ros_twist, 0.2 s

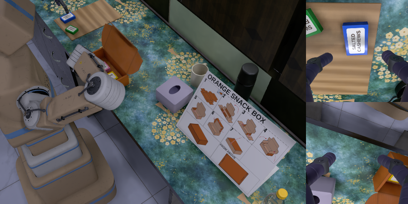R 289 -208 960, 13 5 -99, -37 93 -1, 63, tips 0 -40 146, 0 39 147. L 373 555 895, 21 3 -98, -17 99 0, 74, tips 0 46 146, 0 -45 147. Base. Camera 49 -988 2006, 30 52 -80, 86 -51 0

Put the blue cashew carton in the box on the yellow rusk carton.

right_twist: {linear: {x: 0.000, y: 0.000, z: 0.000}, angular: {x: 0.00, y: 0.00, z: 0.00}}
right_gripper: {position: 0.063}
right_thumb: {thumb_x: 0.000, thumb_y: 0.000, thumb_z: 0.000}
right_index: {index_x: 0.000, index_y: 0.000, index_z: 0.000}
left_twist: {linear: {x: 0.005, y: 0.006, z: 0.006}, angular: {x: 0.00, y: 0.00, z: 0.00}}
left_gripper: {position: 0.074}
left_thumb: {thumb_x: 0.000, thumb_y: 0.000, thumb_z: 0.000}
left_index: {index_x: 0.000, index_y: 0.000, index_z: 0.000}
cmd_vel: {linear: {x: 0.000, y: 0.000}, angular: {z: 0.00}}
